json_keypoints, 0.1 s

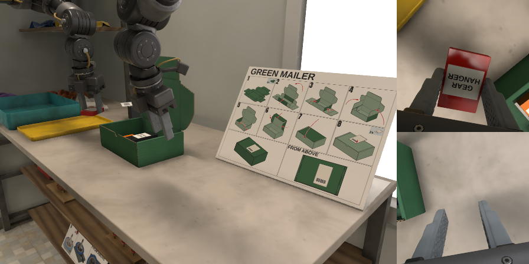R 447 -240 140, 35 12 -93, -5 -99 -14, 40. L 480 211 114, 15 10 -98, 54 -84 0, 47. Base. Camera 22 -817 354, 65 70 -29, 73 -69 0
{"right": {"points": [405.3, -253.6, 251.9, 448.1, -210.0, 144.4, 445.3, -269.5, 135.9]}, "left": {"points": [461.6, 198.8, 231.8, 498.1, 182.6, 113.8, 461.8, 239.2, 113.9]}, "base": [0.0, 0.0, 0.000]}

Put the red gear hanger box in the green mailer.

{"left": {"points": [474.0, 155.3, 238.0, 506.3, 135.3, 120.0, 482.1, 192.8, 120.1]}}
